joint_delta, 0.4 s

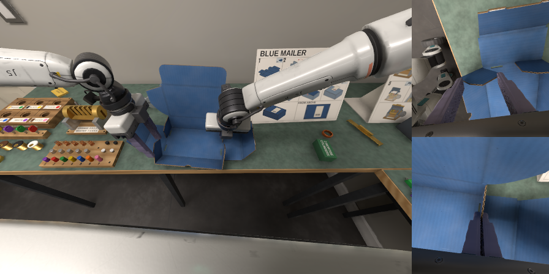R joints 113 11 -127 106 -103 56 -79, 490 -41 894, 40 -1 -92, -1 -100 0, 2. L joints 118 53 -125 117 -74 64 -37, 398 204 935, -1 -17 -98, 100 -3 -1, 66. Torso joints 370. Base. Head 4 53. Camera 144 5 1331, 60 4 -80, 7 -100 0

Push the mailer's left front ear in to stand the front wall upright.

R496498499495504499493499 L492488507473504500490500 B500500500 E500499
